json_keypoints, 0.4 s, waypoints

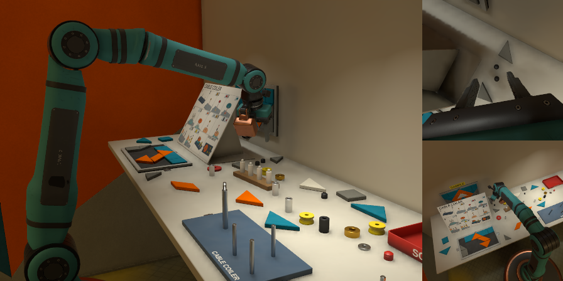R 758 -148 100, 30 13 -94, 37 -93 -1, 61. Camera -245 -1051 389, 64 74 -22, 75 -66 -3
{"arm": {"points": [721.7, -163.9, 213.6, 742.9, -110.4, 100.7, 773.3, -186.0, 100.0]}}

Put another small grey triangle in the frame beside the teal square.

{"arm": {"points": [791.4, -177.3, 154.6, 813.4, -124.1, 41.7, 843.7, -199.7, 41.4]}}
